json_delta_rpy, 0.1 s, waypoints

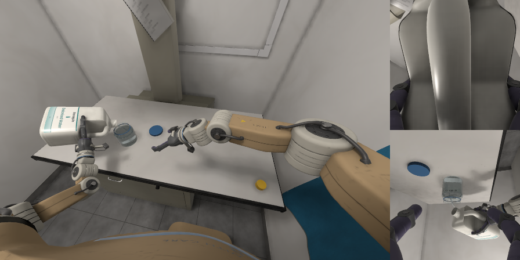R 423 229 1029, 24 75 -62, -95 31 0, 92, tips 0 -55 146, 0 54 147. L 438 637 1014, 82 53 24, 2 39 -92, 111, tips 0 68 145, 0 -60 148. Camera 95 20 1473, 67 13 -73, 19 -98 0

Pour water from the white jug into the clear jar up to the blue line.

{"right": {"position": {"x": -0.6, "y": -0.7, "z": 0.2}, "thumb": {"thumb_x": 0.0, "thumb_y": -0.2, "thumb_z": 0.0}, "index": {"index_x": 0.0, "index_y": -0.2, "index_z": 0.0}}, "left": {"position": {"x": 0.0, "y": 1.0, "z": 1.3}, "rotation": {"roll": -0.2, "pitch": -0.6, "yaw": 0.0}, "grip": 0.77, "thumb": {"thumb_x": 0.0, "thumb_y": -44.0, "thumb_z": 2.0}, "index": {"index_x": 0.0, "index_y": 62.0, "index_z": -13.0}}}
